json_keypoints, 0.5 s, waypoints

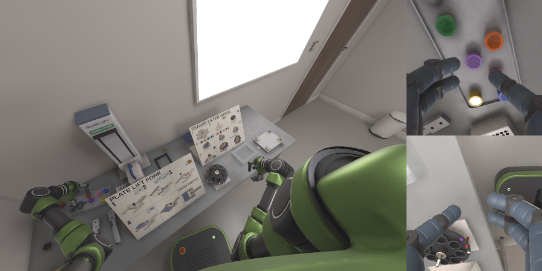R 339 -410 916, 8 9 -99, -100 -4 -9, 30, tips 0 -24 146, 12 23 146, -12 23 146. L 532 535 868, 0 0 -100, 92 -39 0, 32, tips 0 25 146, 12 -24 147, -12 -24 147. Base. Camera 106 -24 1678, 61 -21 -77, -32 -95 0
{"right": {"points": [329.5, -421.2, 1035.5, 364.1, -409.3, 918.5, 314.7, -411.3, 914.3], "thumb": [0.0, -23.8, 145.8], "index": [11.5, 23.1, 146.2], "middle": [-11.5, 22.6, 146.2]}, "left": {"points": [532.1, 535.0, 987.6, 556.1, 524.6, 867.7, 508.4, 545.1, 867.6], "thumb": [0.0, 25.0, 145.8], "index": [11.5, -23.9, 146.6], "middle": [-11.5, -24.0, 146.6]}, "base": [0.0, 0.0, 0.000]}

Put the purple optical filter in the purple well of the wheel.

{"right": {"points": [329.3, -421.2, 1035.6, 364.1, -409.2, 918.6, 314.3, -411.2, 914.3], "thumb": [0.0, -23.7, 145.8], "index": [11.5, 23.2, 146.2], "middle": [-11.5, 22.0, 146.3]}, "left": {"points": [532.4, 532.1, 944.9, 557.1, 524.5, 824.9, 507.8, 540.6, 824.9], "thumb": [0.0, 24.9, 145.9], "index": [11.5, -24.2, 146.8], "middle": [-11.5, -24.2, 146.8]}, "base": [0.0, 0.1, 0.000]}
